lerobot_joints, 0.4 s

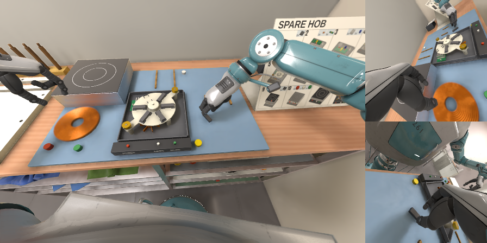R joints 96 33 -83 97 118 -71 -73, 458 -49 55, 15 12 -98, -63 78 0, 12, tips 15 28 124, 15 66 125, 7 44 74. L joints 147 104 -109 119 103 -82 -15, 383 423 140, 1 0 -100, -83 56 0, 25, tips 15 -19 125, 15 -74 125, 6 -44 74. Torso joints 238. Base. Camera 168 9 391, 57 7 -82, 13 -99 0
{"right_j1.pos": 96.4, "right_j2.pos": 33.0, "right_j3.pos": -83.3, "right_j4.pos": 96.8, "right_j5.pos": 117.5, "right_j6.pos": -70.8, "right_j7.pos": -73.3, "right_grip.pos": 13, "right_thumb_x.pos": 15.2, "right_thumb_y.pos": 28.0, "right_thumb_z.pos": 124.4, "right_index_x.pos": 15.1, "right_index_y.pos": 66.1, "right_index_z.pos": 125.2, "right_middle_x.pos": 6.7, "right_middle_y.pos": 43.9, "right_middle_z.pos": 74.2, "left_j1.pos": 147.2, "left_j2.pos": 104.4, "left_j3.pos": -109.4, "left_j4.pos": 119.0, "left_j5.pos": 103.3, "left_j6.pos": -81.8, "left_j7.pos": -15.2, "left_grip.pos": 26, "left_thumb_x.pos": 14.7, "left_thumb_y.pos": -19.4, "left_thumb_z.pos": 124.5, "left_index_x.pos": 15.1, "left_index_y.pos": -74.4, "left_index_z.pos": 125.4, "left_middle_x.pos": 6.2, "left_middle_y.pos": -43.5, "left_middle_z.pos": 74.4, "t1.pos": 237.7, "forward.pos": 0.0, "left.pos": 0.0, "turn_left.pos": 0.0}

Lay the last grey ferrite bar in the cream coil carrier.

{"right_j1.pos": 95.5, "right_j2.pos": 32.9, "right_j3.pos": -83.6, "right_j4.pos": 96.8, "right_j5.pos": 116.7, "right_j6.pos": -70.1, "right_j7.pos": -73.6, "right_grip.pos": 13, "right_thumb_x.pos": 15.4, "right_thumb_y.pos": 27.8, "right_thumb_z.pos": 124.4, "right_index_x.pos": 15.2, "right_index_y.pos": 66.2, "right_index_z.pos": 125.1, "right_middle_x.pos": 6.6, "right_middle_y.pos": 44.0, "right_middle_z.pos": 74.3, "left_j1.pos": 147.2, "left_j2.pos": 104.4, "left_j3.pos": -109.4, "left_j4.pos": 119.0, "left_j5.pos": 103.3, "left_j6.pos": -81.8, "left_j7.pos": -15.2, "left_grip.pos": 26, "left_thumb_x.pos": 14.7, "left_thumb_y.pos": -19.0, "left_thumb_z.pos": 124.5, "left_index_x.pos": 14.6, "left_index_y.pos": -74.2, "left_index_z.pos": 125.4, "left_middle_x.pos": 6.1, "left_middle_y.pos": -43.6, "left_middle_z.pos": 73.8, "t1.pos": 237.7, "forward.pos": 0.0, "left.pos": 0.0, "turn_left.pos": 0.0}
